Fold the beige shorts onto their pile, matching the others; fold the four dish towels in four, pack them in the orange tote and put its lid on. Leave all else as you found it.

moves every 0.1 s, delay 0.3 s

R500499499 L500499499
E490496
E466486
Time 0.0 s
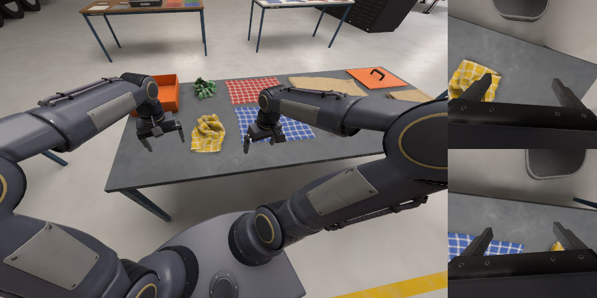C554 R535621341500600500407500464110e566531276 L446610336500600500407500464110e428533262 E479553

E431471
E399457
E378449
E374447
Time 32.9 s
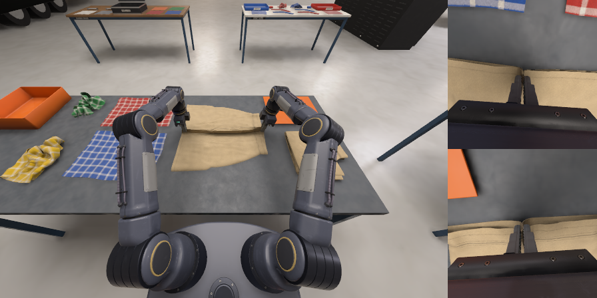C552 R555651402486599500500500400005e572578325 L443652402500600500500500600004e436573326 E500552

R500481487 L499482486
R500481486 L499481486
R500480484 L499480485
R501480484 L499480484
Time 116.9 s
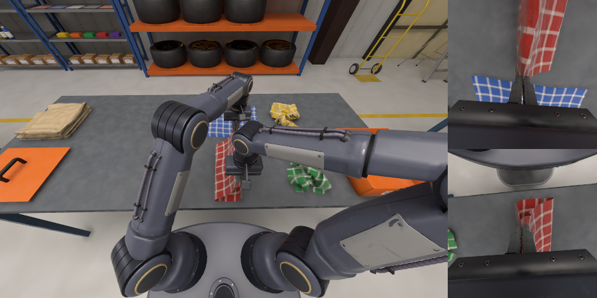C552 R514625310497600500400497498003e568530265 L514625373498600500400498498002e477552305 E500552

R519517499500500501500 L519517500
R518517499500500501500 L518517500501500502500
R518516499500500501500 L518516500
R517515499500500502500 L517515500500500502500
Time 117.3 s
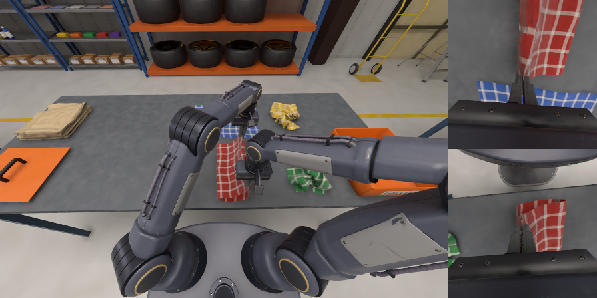C552 R523633310495600500400495498003e571530263 L522633373496600499400496498002e483558307 E500552

R517515500500500502500 L516515500500500502500
R517516500500500502500 L516516499
R516516499 L516515500501500501500
R516515499500500502500 L516515500500500502500
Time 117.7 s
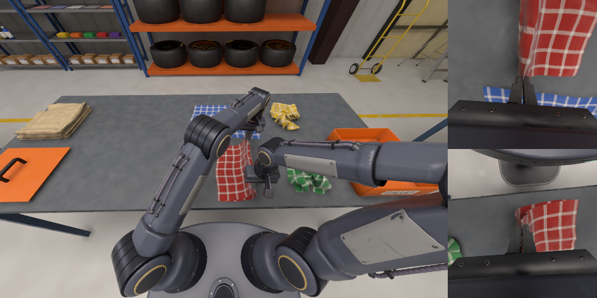C552 R530640310493600500400493498003e572531263 L529639374493600500400493498002e490565309 E500552

R516514499500500502500 L516515499500500502500
R516514499500500502500 L516515499500500502500
R516514499 L516513500500500502500
R516514499500500502500 L515514500500500502500
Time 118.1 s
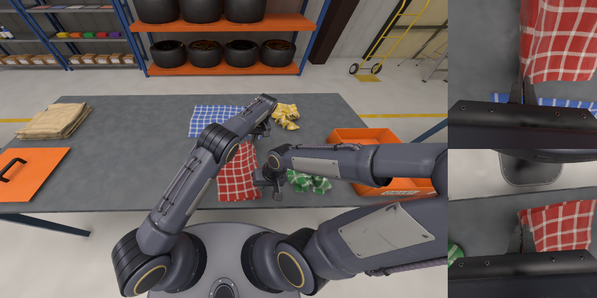C552 R538646310490599500401490498003e573531265 L537646374490600500400490498002e495573311 E500552

R516514500 L515514500500500502500
R515513500500500502500 L515513500
R509508499 L509508499501500501500
hold
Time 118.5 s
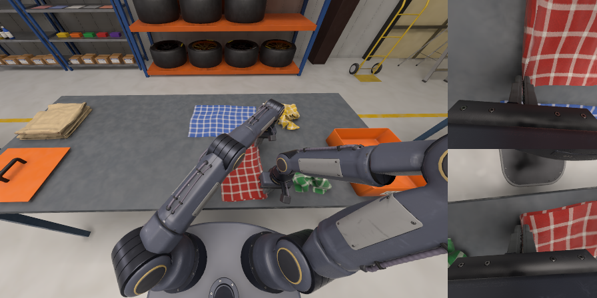C552 R544652310487599499401487498003e574532267 L543652374488599499401488498002e501585313 E500552

hold
hold
hold
hold
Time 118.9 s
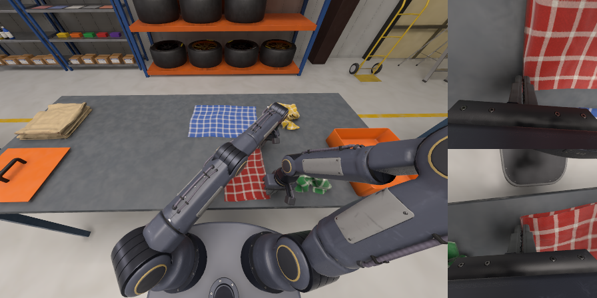C552 R548655310486599500401486498003e574533270 L547655374486599500401486498002e504597314 E500552

hold
R498499500 L498499499
hold
R499499499 L498499499500500500500
hold
L499500499
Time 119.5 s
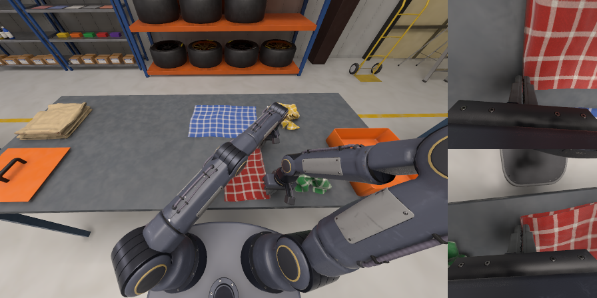C552 R547655311486599499401486498003e574533270 L547655374486599500401486498002e504596314 E500552

R499499499500500500515 L499500499500500500515
hold
hold
hold
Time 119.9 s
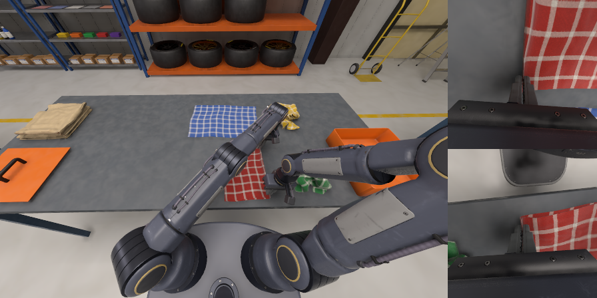C552 R548655310486599500401486498003e574533270 L547655374486599500401486498002e504597314 E500552

hold
hold
hold
hold
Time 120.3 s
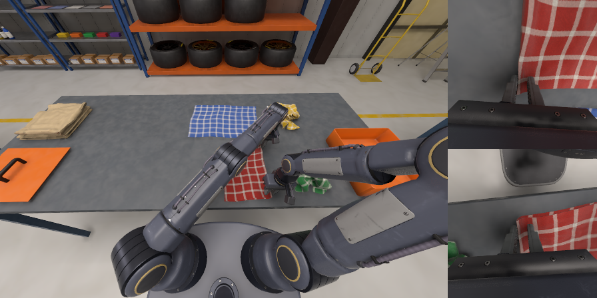C552 R547655310486599499401486498018e574533270 L547655374486599500401486498017e504597314 E500552

R506498500501500497500 L505498499500500497500
R512497500501500495500 L511496498500500495500
R514495500501500493500 L512494498500500494500
R512493500500500493500 L511492498500500494500
R509488499500500495500 L509487498500500494500
R508483499500500496500 L507484498501500495500
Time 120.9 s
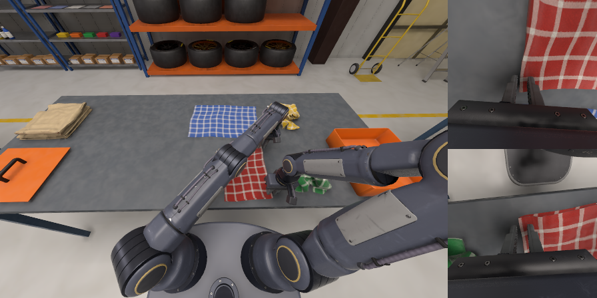C552 R551654311490600500401490498018e574533269 L550655374490600500400490498017e504599315 E500552

R507479499500500496500 L504487498e501496500
R505480499500500496500
R503487500
hold
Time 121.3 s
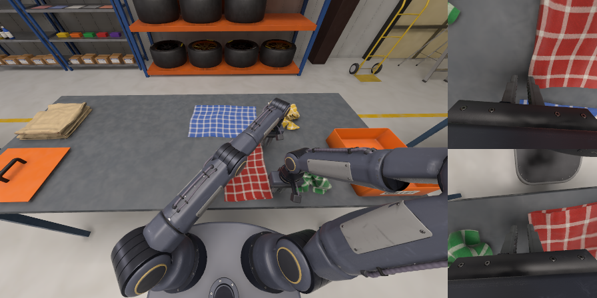C552 R555649311497600500400497498018e575532263 L554649374498600500400498498017e503598315 E500552

R499499499
hold
hold
R501494499 L498494494
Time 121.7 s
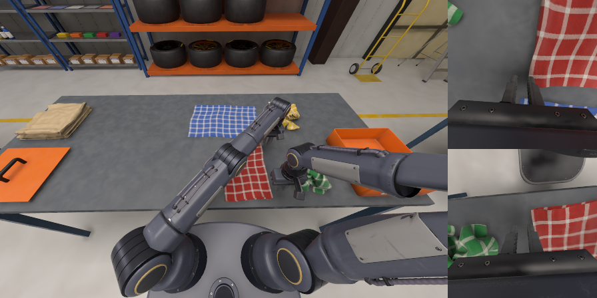C552 R556645311500600500400500498018e576532258 L554649374498600500400498498017e504598315 E500552

R502489499 L497488488
R502486499 L497483485
R503485499 L495484485
R505485500500500500535 L493483485500500500535
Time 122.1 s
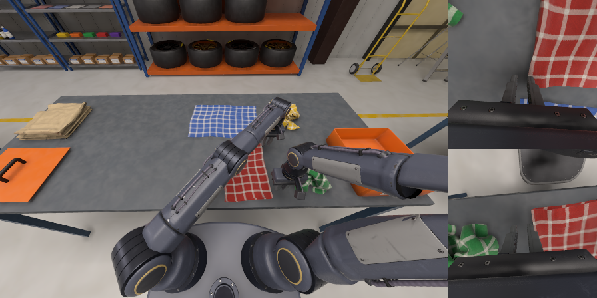C552 R557643311500600500400500498018e577532257 L553648372498600500400498498017e503594314 E500552

R506487501500494500500 L489484485500505500500
R507489502500487499500 L485485488500513500500
R507492503500482499500 L480487491499518499500
R508493505500481500500 L476487492499519499500
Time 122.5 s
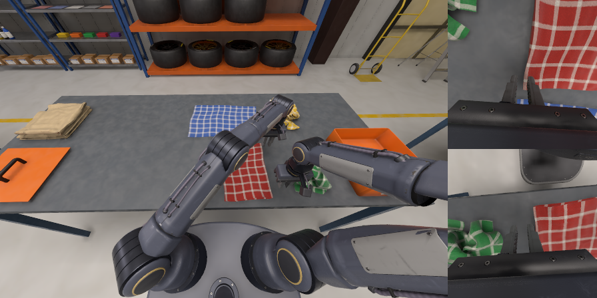C552 R559638311500600500400500497018e578532252 L552642367498600500400498499017e501577308 E500552

R508493507500481500500 L471488493500519499500
R508493509500481500500 L468488493500520500500
R507495510500481500500 L466490494500520500500
R506496510500481500500 L466492494499519500500
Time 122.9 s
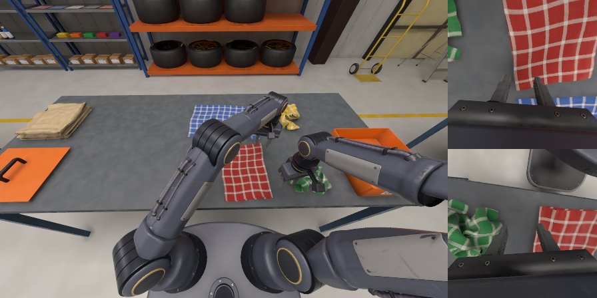C552 R562634313500600500404500473053e578532250 L543636363499600500403499523049e495564305 E500552

R505496510500480499500 L467494493499519500500
R503497510501480499500 L470496492500519499500
R501498511501481500500 L473497491500519499500
R500499511500482500500 L474498491500518500500
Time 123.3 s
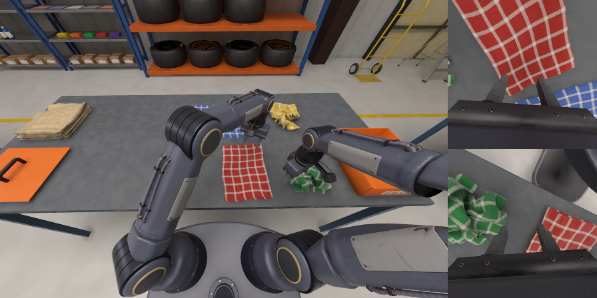C552 R565633317500600500415500447053e578532252 L530633361499600500413500550052e484553302 E500552

R499499512500483500500 L475499490500517501500
R498500512500483500500 L476499489500517500500
R498499513500483500500 L477499489500517500500
R497499514500483500500 L477499489500517500500
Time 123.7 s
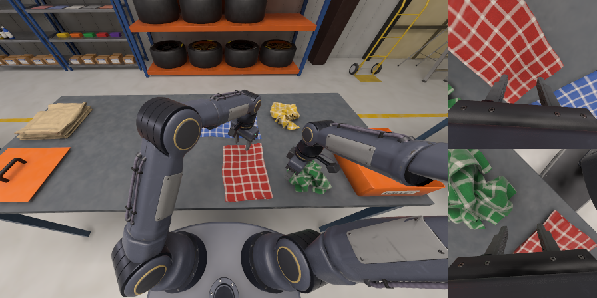C552 R566632322500600500432500426053e577532256 L519632358500600500430500571052e474547300 E500552

R497499515501483500500 L478499488500517500500
R496500515501483500500 L479499487500517500500
R496499515500483500500 L479499487500517501500
R495499517500483500500 L479500487499517501500
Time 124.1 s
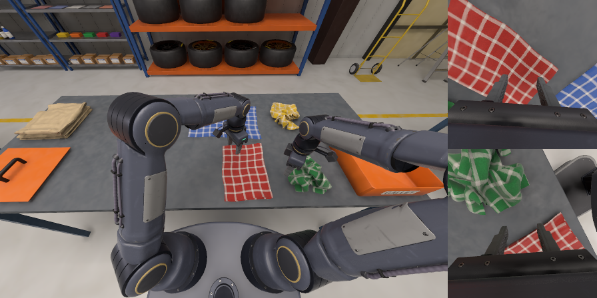C552 R566632328500600500452500412053e576532262 L510632353500600500449500586052e465542298 E500552

R494499517501483500500 L480499487500517500500
R493500518501482500500 L481499486500517500500
R492499518500483500500 L482499485500517500500
R492499518500484500500 L482500486500517500500
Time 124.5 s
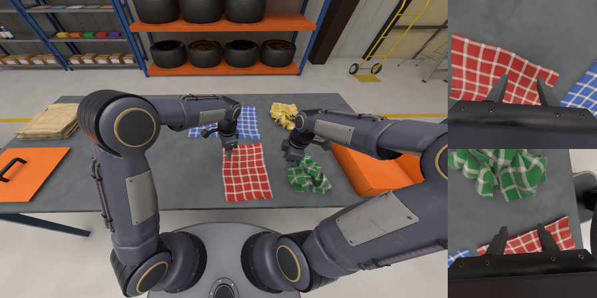C552 R564632335499600500475500403053e575533268 L501632348500600500472500596052e457539295 E500552

R493499513500488500500 L488499490500512500500
L494499494
hold
R500499499501500500500
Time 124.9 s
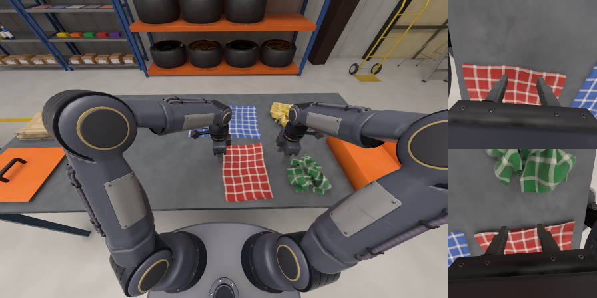C552 R561632343499600500499500400053e574534275 L494632343500600500496500600052e450536291 E500552

hold
R499500499500500500497 L500500499500500500497
R492508498500500500497 L505508498500500500497
R483518497 L512519497
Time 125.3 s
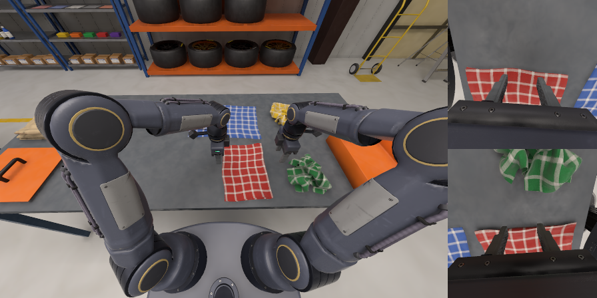C552 R561632344499600500502500400053e573534277 L493632342500600500498500600052e448536290 E500552

R477524497500499499500e488502516 L516525495500499500500
R477525497 L516525495
R479523497500498500500 L514523495500498499500
R482521497 L513521496
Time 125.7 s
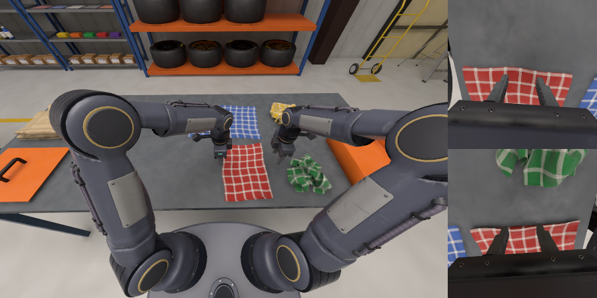C552 R556637343499600500502500400050e572535279 L497637342500600500498500600049e451537292 E500552

R486518498501499500500 L511518497500499500500
R490516498501499499500 L508516498500499500500e514506506
R493515498 L504515499
R495513498 L502514499
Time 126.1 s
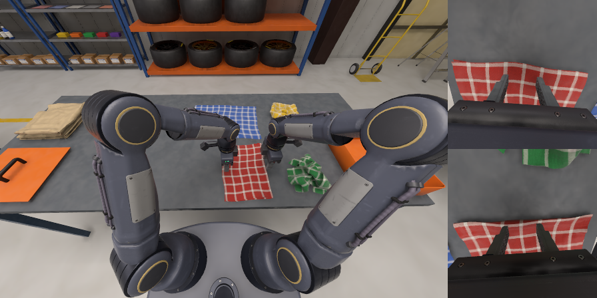C552 R548647342500600500504500400050e568536286 L503647340500600500496500600049e457540297 E500552

R497512499 L502512499
R498510499 L502510499
R499509499 L501508499
R499507499 L500507499
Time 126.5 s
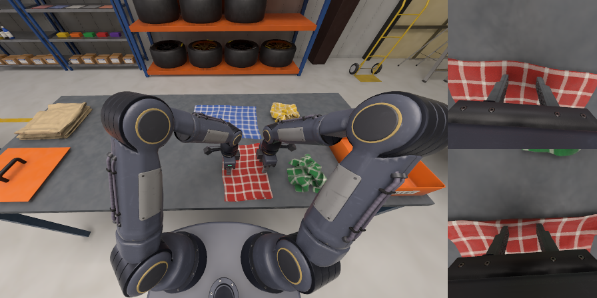C552 R546653342501600500505500400050e565538290 L505653340500600499495501600049e462542299 E500552

R499505499 L500505499
hold
hold
R500501499500500501494 L499502499500500500494
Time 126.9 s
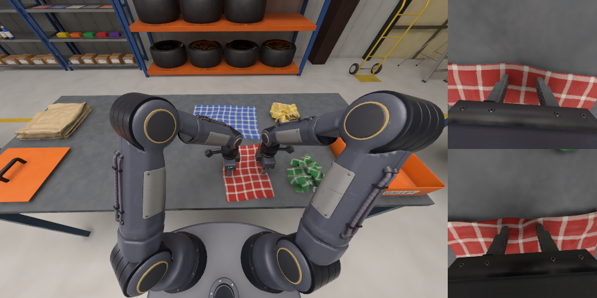C552 R545657342501600500505500400049e564539293 L505657340500600500495500600049e463544301 E500552

hold
R500501499500500500500
hold
hold
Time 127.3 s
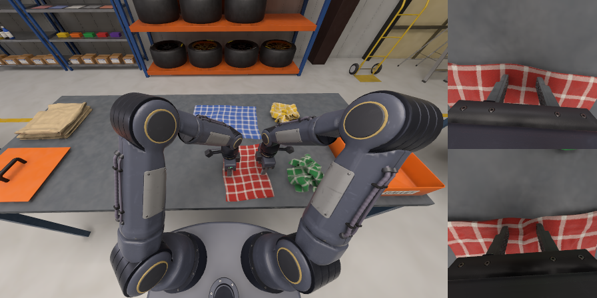C552 R545657342500600500505500400049e565539294 L505657340500600500495500600049e464544301 E500552

hold
R500501499500500500495 L500502499500500500495
hold
hold
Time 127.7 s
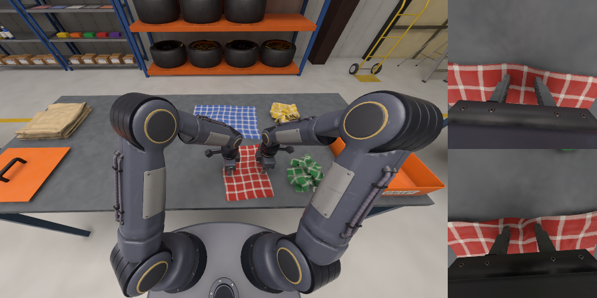C552 R545657342500600500505500400044e565540294 L505657340500600500495500600044e464544301 E500552

R499501500500500500494 L499502499499500500494
hold
hold
R500501499
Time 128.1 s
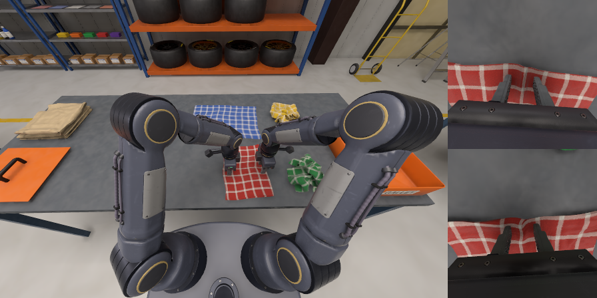C552 R545657342500600500505500400034e565540294 L505657340500600500495500600034e464544301 E500552

R500501499501500500495 L499502498500500500495
hold
hold
hold
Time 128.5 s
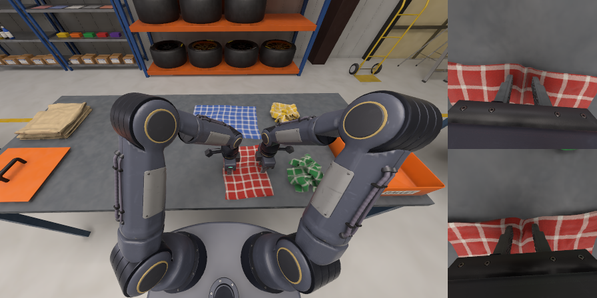C552 R545657342500600500505500400030e564540294 L505657340500600500495500600029e464544301 E500552

R499502499500500500494 L499502498500500500494
hold
hold
hold
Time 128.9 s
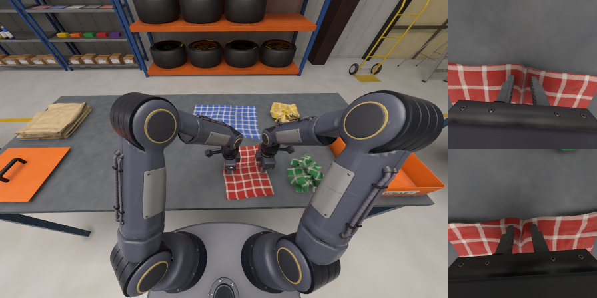C552 R545657342501600501505501400024e564539294 L505657340500600500495500600024e464544301 E500552

R500502499500499500494 L499502499499500500495
hold
R500502500
R500502500500500500494 L499502499500500500494
hold
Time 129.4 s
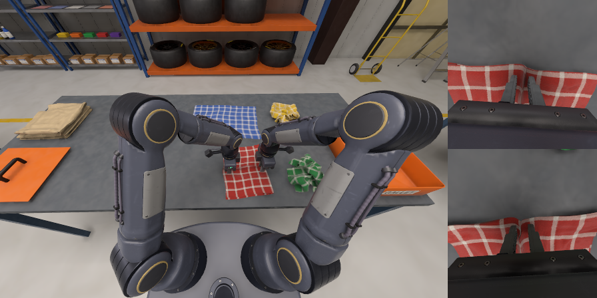C552 R545657342501600500505500400019e564539294 L505657340500600500495500600019e463544301 E500552

hold
R500502499500500500493 L499502498500500501493
R500502499500500500493 L499502498500500501493
hold
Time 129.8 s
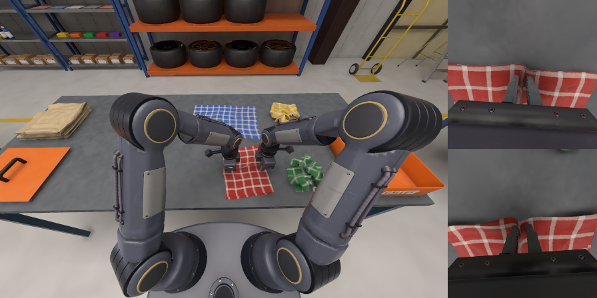C552 R545657342501600500506500400014e564540294 L505657340501600500495500600014e463544301 E500552

L499502499499499500495
hold
hold
hold
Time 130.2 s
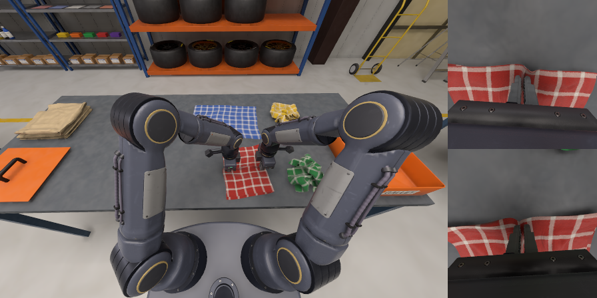C552 R545657342501600500506500400006e564540294 L505657340500600500495500600004e464544301 E500552

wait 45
L499502498500500500515
hold
hold
hold
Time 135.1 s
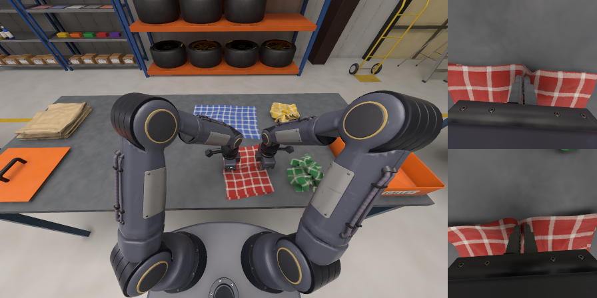C552 R545657343501600500506500400006e564540294 L505657340500600500494500600002e464544301 E500552

L499502499
hold
L499502499500500500510
hold
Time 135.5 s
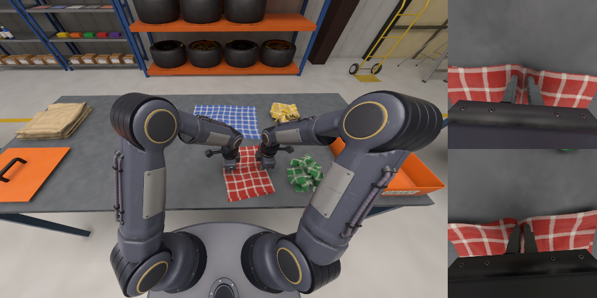C552 R545657343501600500506500400006e564540294 L505657340500600500494500600017e464544301 E500552

hold
hold
L499502499500500500509
hold
L499502499500500500510
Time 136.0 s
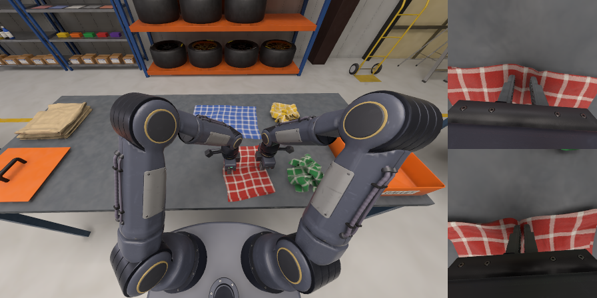C552 R545657343501600500506500400006e564540294 L505657340500600500494500600026e464544301 E500552

hold
hold
hold
hold
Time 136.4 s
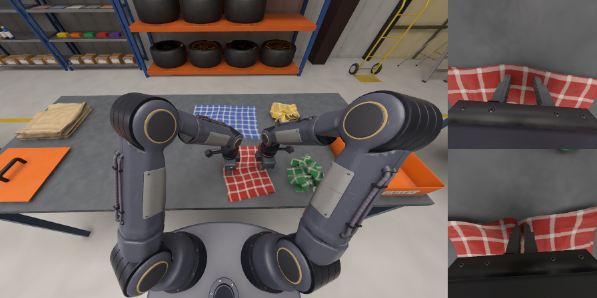C552 R545657343501600500506500400006e564540294 L505657340500600500494500600043e464544301 E500552

hold
R500496499 L499498498499500500540
R500491499 L500495498499500500540
R499488499501500501495 L500493499500500500540
R499488498 L500492498501500500540
R499491499500500500500 L499494498500500500540
R499494500 L499497499500500500500
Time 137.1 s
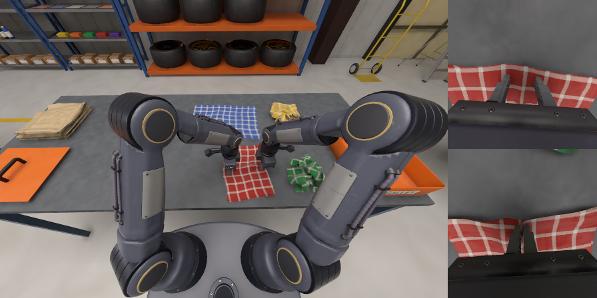C552 R545654342501600500506500400005e565539292 L505655340500600499494501600044e463544301 E500552

L500499500
R500499499 L500499499
hold
hold
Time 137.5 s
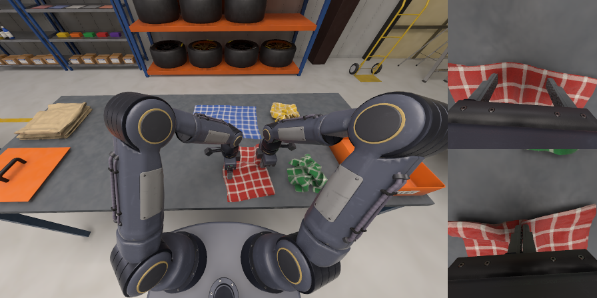C552 R545651342500600500505500400002e566538290 L505654340500600500494500600088e462543300 E500552

hold
L499502500
L499504500
L499505500
L499505499
L498506499
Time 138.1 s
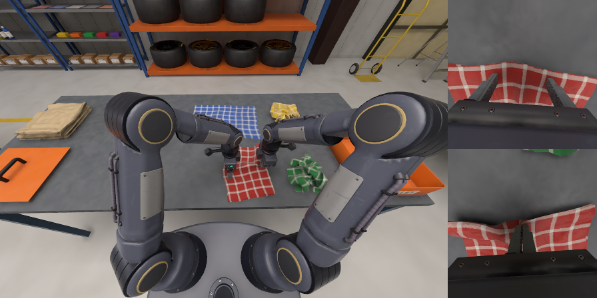C552 R545651342500600500505500400002e566538290 L505654340500600500495500600088e462543300 E500552

L498505499
L499503499
L499502499
hold
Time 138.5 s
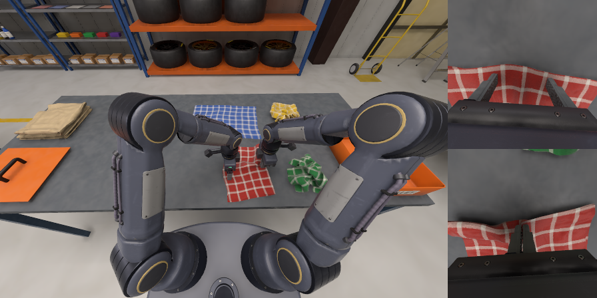C552 R545651342500600500505500400002e566538290 L505656340500600500495500600088e463544301 E500552

hold
L499502499500500500493
hold
hold
L499502499500500500504
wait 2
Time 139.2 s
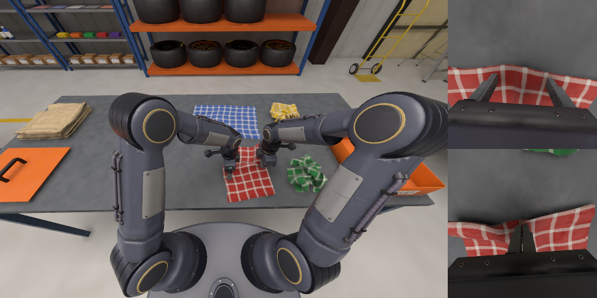C552 R545652342500600500505500400002e566538290 L505657340500600500495500600087e463544301 E500552

L499502499500500500495
hold
L499502499500500500495
hold
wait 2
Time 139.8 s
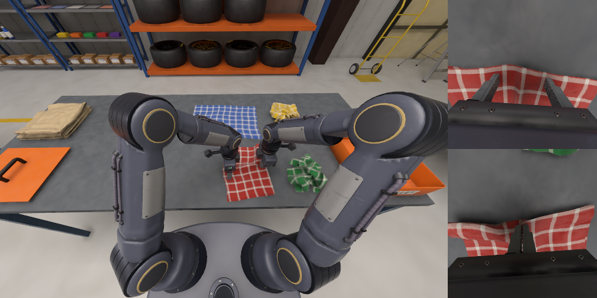C552 R545652342500600500505500400002e566538290 L505657340500600500495500600077e463544301 E500552

L499502499500500501494
hold
L499502499500500500500
hold
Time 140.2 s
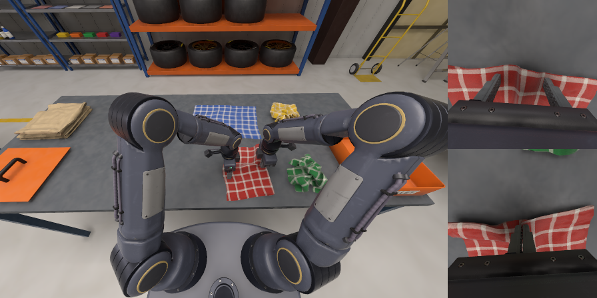C552 R545651342500600500505500400002e566538290 L505657340500600500495500600072e463544301 E500552

L499502499500500500495
hold
hold
hold
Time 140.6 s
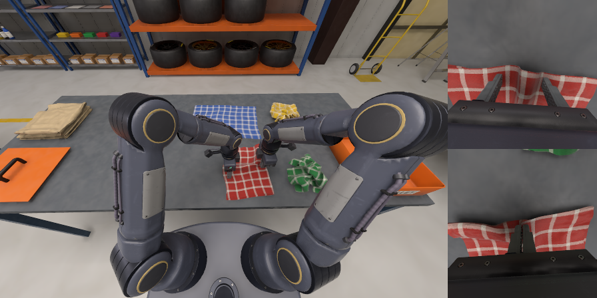C552 R545651342500600500505500400002e566538290 L505657340500600500495500600067e463544301 E500552

L499502499500500500494
hold
hold
hold
L499502499500500500494
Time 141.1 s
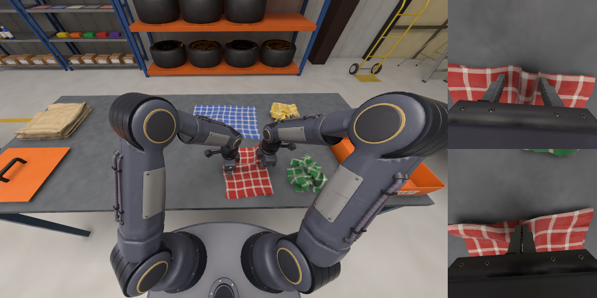C552 R545651342500600500505500400002e566538290 L505657340500600500495500600061e463544301 E500552

hold
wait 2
L499502499500500500495
hold
hold
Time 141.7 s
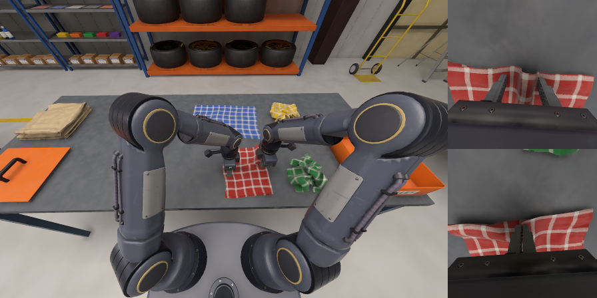C552 R545651342500600500505500400002e566538290 L505657340500600500495500600055e463544301 E500552

hold
L499502499500500500494
hold
hold
hold
